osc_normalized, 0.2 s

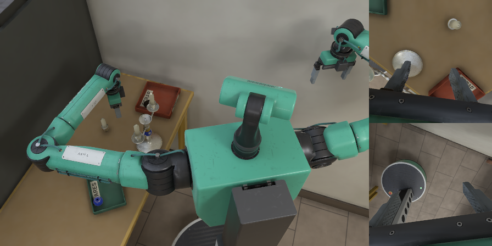R 354 -415 1232, 0 0 -100, 0 -100 0, 110. L 533 386 1014, 1 0 -100, 99 12 1, 68. Base. Camera -460 257 2207, 58 -9 -81, -17 -98 -1

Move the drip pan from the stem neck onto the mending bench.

[0.000, 0.000, 0.000, 0.000, 0.000, 0.000, -1.00, -0.152, -0.276, 0.058, -0.011, -0.008, -0.138, -0.24, 0.000, 0.000, 0.000]
